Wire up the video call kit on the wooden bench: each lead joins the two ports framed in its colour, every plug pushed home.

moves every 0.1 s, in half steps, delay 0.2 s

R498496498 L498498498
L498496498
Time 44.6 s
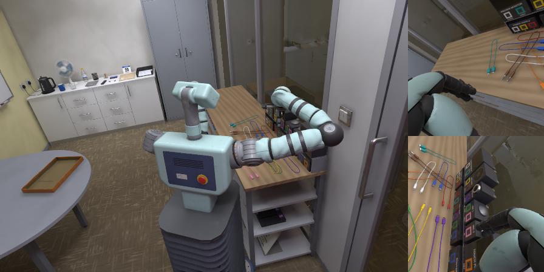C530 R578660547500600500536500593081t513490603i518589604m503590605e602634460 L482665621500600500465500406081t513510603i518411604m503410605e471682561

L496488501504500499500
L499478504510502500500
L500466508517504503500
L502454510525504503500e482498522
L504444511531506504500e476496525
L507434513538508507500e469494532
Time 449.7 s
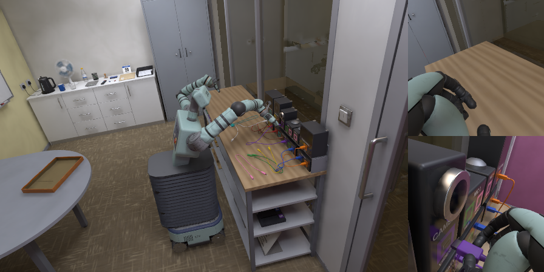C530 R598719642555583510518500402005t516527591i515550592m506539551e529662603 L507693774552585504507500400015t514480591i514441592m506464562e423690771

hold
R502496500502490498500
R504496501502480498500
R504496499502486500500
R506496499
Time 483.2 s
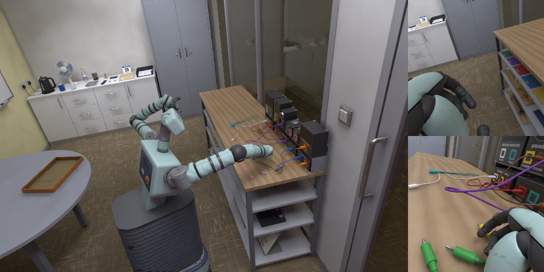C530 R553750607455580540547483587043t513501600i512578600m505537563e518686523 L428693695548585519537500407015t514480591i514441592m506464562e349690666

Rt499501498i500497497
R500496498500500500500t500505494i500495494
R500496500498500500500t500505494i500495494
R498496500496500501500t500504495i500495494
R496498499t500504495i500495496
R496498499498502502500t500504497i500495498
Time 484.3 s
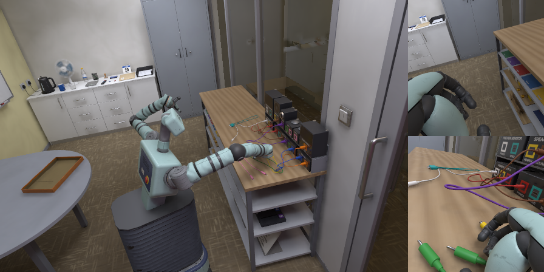C530 R553751608453581536548489587025t513513590i514564592m505537563e517686525 L428693695548585519537500407015t514480591i514441592m506464562e349690666

R498502498496502503500t500502500i500495500
R498502498496500503500i501495500
R498504500494500503500t500502500i500495500
R496504501494502503500t501504500i501495500
R496504501496502501500t501505500i501495500
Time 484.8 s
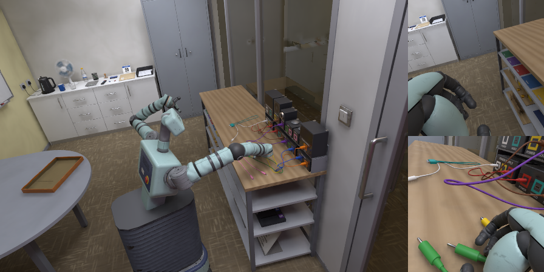C530 R553752608452581533549493587017t514517591i514557592m505536563e516686527 L428693695548585519537500407015t514480591i514441592m506464562e349690666

R498504498496500501500t501505500i501495500
R498504498494500503500t500504500i500495500
Rt500504500i500495500
Rt500504500i500500499
Rt500504500i500501500
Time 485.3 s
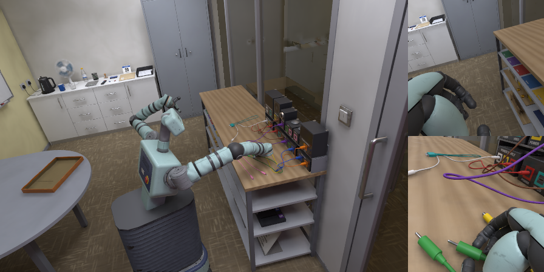C530 R552754609450582529550499587008t515522591i515550592m505536563e515687530 L428693695548585519537500407015t514480591i514441592m506464562e349690666

Rt500504499
Rt500504499
Rt500500499
Rt500509496i501491496m500500499
Rt502517490i504483489m500500497
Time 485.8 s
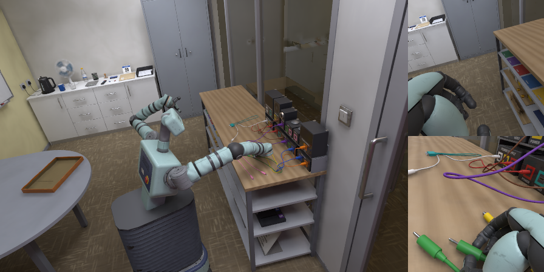C530 R552754609450582529550500587004t515527591i515550592m505536563e515688531 L428693695548585519537500407015t514480591i514441592m506464562e349690666

Rt503523485i505479484
Rt502519489i504483488m500500497
Rt501514493i503487492m500500497
Rt501510496i502490495
Rm500500497
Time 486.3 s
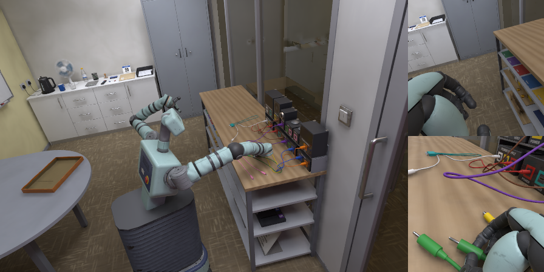C530 R552754609450582529550500587000t515529589i516547591m505537559e515688531 L428693695548585519537500407015t514480591i514441592m506464562e349690666

Rt501511495
R496494499i502489494m500500497
R487482505
R472472513
R451464530m500501498
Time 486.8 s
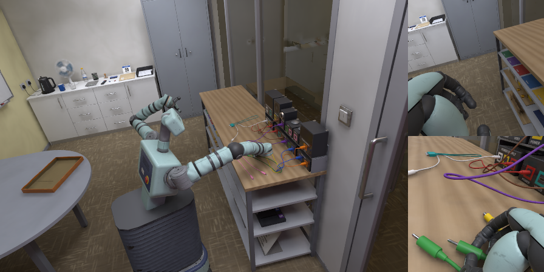C530 R552753609450582529550500587001t515529590i517547592m505537555e515687531 L428693695548585519537500407015t514480591i514441592m506464562e349690666

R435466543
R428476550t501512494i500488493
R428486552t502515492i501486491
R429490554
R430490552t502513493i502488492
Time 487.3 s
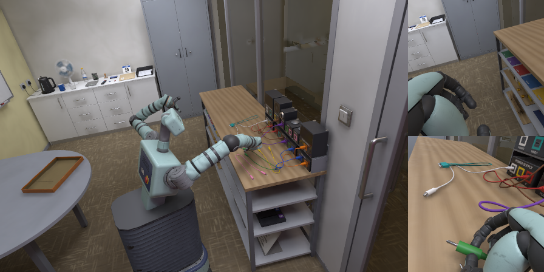C530 R539747619450582529550499587001t514529590i517547592m505538553e511677534 L428693695548585519537500407015t514480591i514441592m506464562e349690666

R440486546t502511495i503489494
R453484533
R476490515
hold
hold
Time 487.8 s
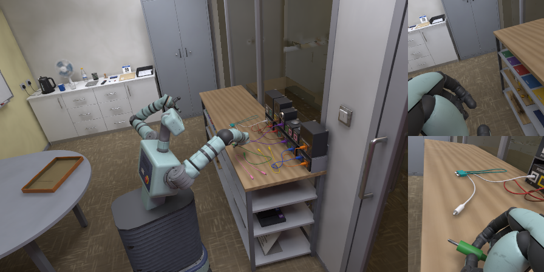C530 R522744633450582529550500587001t514529590i515547592m505538552e504672542 L428693695548585519537500407015t514480591i514441592m506464562e349690666

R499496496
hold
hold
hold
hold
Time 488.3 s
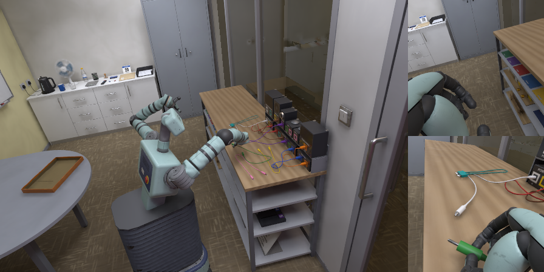C530 R521744633450581529550500587001t514529590i515547592m505538552e504672543 L428693695548585519537500407015t514480591i514441592m506464562e349690666

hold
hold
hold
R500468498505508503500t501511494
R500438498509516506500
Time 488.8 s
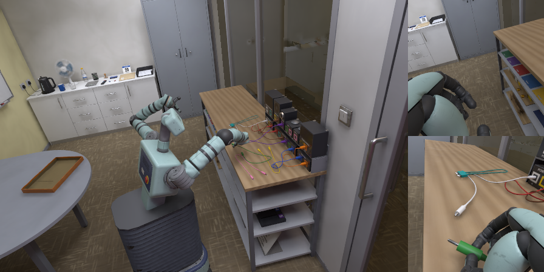C530 R521744633450581529550500587001t514529590i515547592m505538552e504672543 L428693695548585519537500407015t514480591i514441592m506464562e349690666

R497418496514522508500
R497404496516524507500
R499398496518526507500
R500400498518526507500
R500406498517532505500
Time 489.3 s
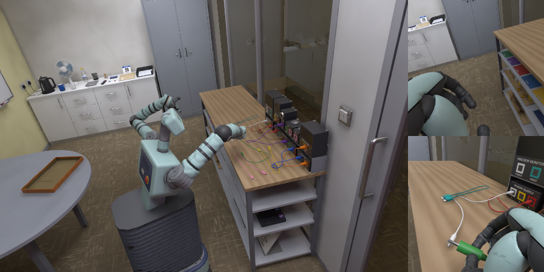C530 R521724634452574547565494576001t514529590i515547592m505538552e503662536 L428693695548585519537500407015t514480591i514441592m506464562e349690666

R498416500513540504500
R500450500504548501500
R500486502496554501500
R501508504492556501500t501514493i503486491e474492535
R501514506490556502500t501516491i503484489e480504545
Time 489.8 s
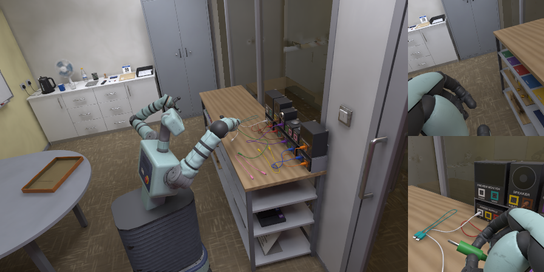C530 R522705635469567568586489550001t514529590i515547592m505538552e498651527 L428693695548585519537500407015t514480591i514441592m506464562e349690666

R503520504489556504500t502518490i504483488e485514550
R503524504489554504500t503520488i504481486e486524558
R505550507487546507500t505522486i504480484e488538567
R507578513487534508500t506522485i505480483
R507590513489520506500t507520487i504481486
